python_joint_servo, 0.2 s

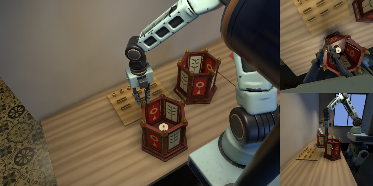R joints 20 31 53 116 -33 49 -119, 422 163 256, 0 0 -100, -18 -98 0, 25. Torso joints 431. Base. Camera -132 400 984, 61 -25 -75, -48 -87 -10
arm.servo_j([0.355, 0.541, 0.919, 2.024, -0.574, 0.856, -2.074])
arm.gripper.move(0.025)
torso.move(0.431)
base.move(0.000, 0.000, 0.000)

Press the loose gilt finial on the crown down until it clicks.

arm.servo_j([0.363, 0.533, 0.928, 2.020, -0.563, 0.867, -2.083])
